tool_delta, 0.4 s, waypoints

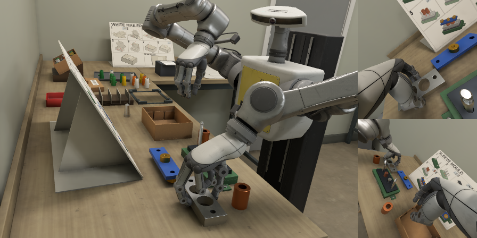R 54 235 878, 0 100 0, -63 0 -77, 27, tips 15 29 134, 25 72 136, 7 72 136, -11 43 71. L 75 368 542, 0 100 0, 93 0 36, 47, tips 13 -18 134, 27 -81 136, 7 -82 136, -11 -47 60. Base. Camera 388, 3 35 94, 100 -8 0

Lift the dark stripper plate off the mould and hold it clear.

R500500500500500500499t500500500i500500500m500500500r500500500 L501501433500500500514t499506500i498493500m499493500r500503510 B500500500
